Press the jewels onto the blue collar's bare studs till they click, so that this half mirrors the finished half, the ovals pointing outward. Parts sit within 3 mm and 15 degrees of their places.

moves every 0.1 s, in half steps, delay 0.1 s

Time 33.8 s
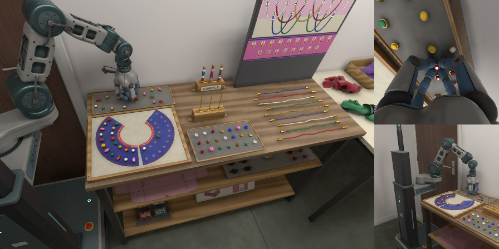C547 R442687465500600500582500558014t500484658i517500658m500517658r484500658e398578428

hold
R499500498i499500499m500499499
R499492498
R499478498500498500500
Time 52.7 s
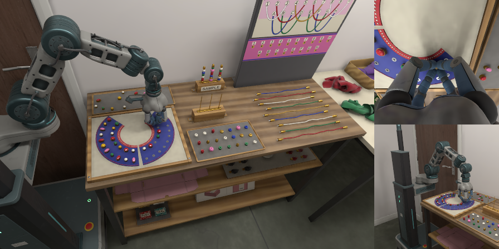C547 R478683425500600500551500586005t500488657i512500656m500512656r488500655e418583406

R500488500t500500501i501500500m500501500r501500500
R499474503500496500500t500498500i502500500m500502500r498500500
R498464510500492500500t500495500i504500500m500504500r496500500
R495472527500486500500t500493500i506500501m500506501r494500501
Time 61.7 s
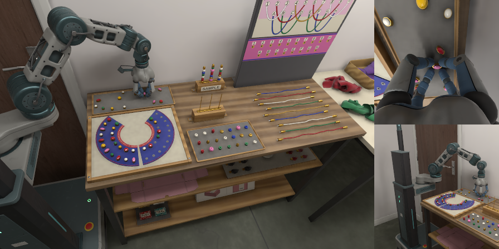C547 R460687475500600500560500580022t500479657i520500657m500521657r479500657e410588435

hold
Rt500504500i496500500m500496500r505500500
hold
Rt500504500i496500500m500496500
R498504501t500504500i496500500m500495500r505500500
Rt500504500i495500500r505500500
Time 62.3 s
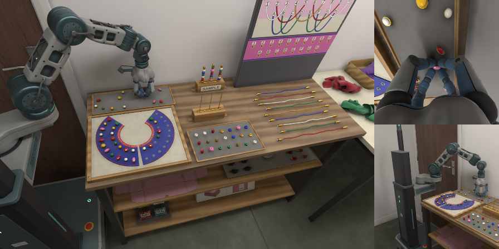C547 R460687475501600500560500580015t500483657i517500657m500517658r483500658e410588435

Rt500501499i498500499m500498499r502500499
R498500501501500502500t500500499
R498494501
R499480498
R500462496500498500500
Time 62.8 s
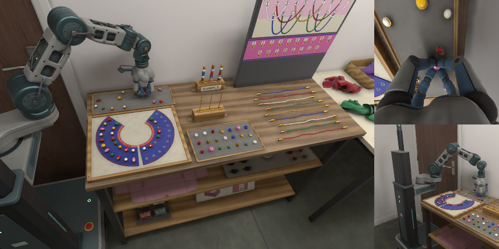C547 R459687475500600500560500580014t500483657i517500657m500517657r484500658e410588435

R502458481500496500500
R507462459500494500500
R511472430500492500500e497476448
R514486409500492500500e501476437
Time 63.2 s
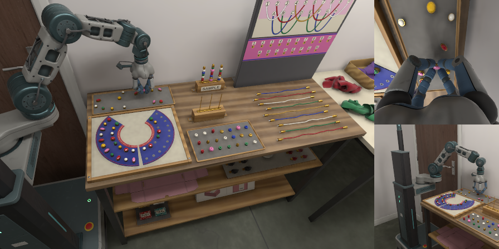C547 R460679471500600500558500582014t500483657i517500657m500517657r484500657e408584431

R515496397500492500500
R514500396500492500500
R514500396500492500500
R515500393498492501500
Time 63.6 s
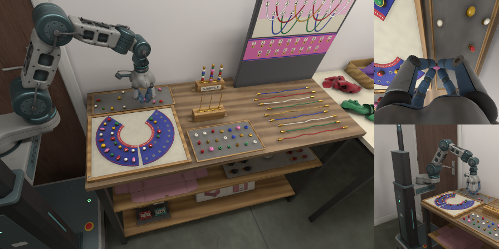C547 R463677450501600501553499585014t500483657i517500657m500517657r484500657e407579417

R516500395498492501500
R514500396498492501500
R516500395500492500500
R516500395500492500500
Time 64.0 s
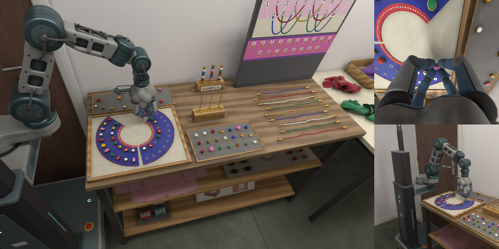C547 R466677428500600500548500588014t500483657i517500657m500517657r484500657e408576405

R516500395498494501500
R514500396498494501500
R514500396500492500500
R515498393500492500500
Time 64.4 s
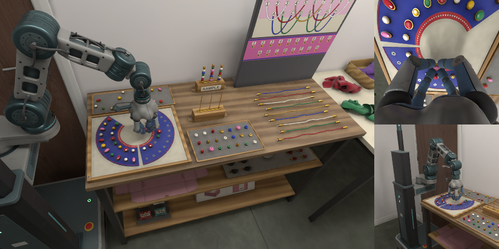C547 R470677405500600500543500590014t500483657i517500657m500517657r484500657e409575394

R514500400500492500500
R512504414497492499500e510504451
R511508435497492499500e510504460
R507510455500492500500e510504475
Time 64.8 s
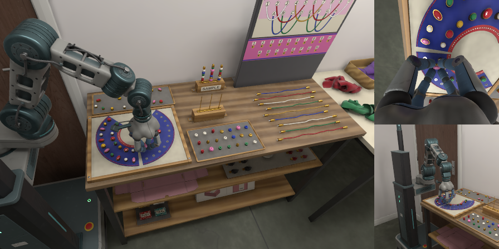C547 R473678384500600500537500593014t500483657i517500657m500517657r484500657e411576383

R503514474500494500500
R501520488
R499520498
hold
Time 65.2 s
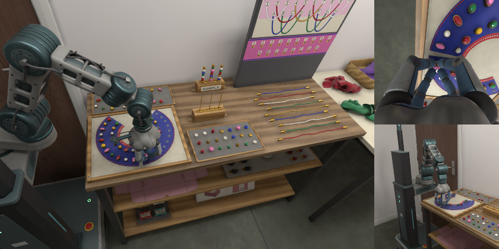C547 R474681378500600500533500594014t500483657i517500657m500517657r484500657e413577379

hold
R500498500
hold
Rt500503498i495499497m500495497r506499497
R502502499t500507497i489499495m500489495r511499495
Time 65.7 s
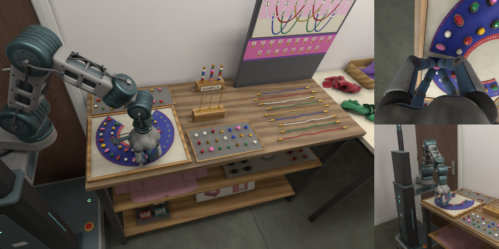C547 R474682378500600500533500594014t500483657i517500657m500517657r484500657e414577379

R503504501t500509495i486499492m500486492r515499492
R503508501i486499493m500486493r514499493
R500510500t500508496i487499493r513499493
R498510501t500504498i491499496m500491496r509499495
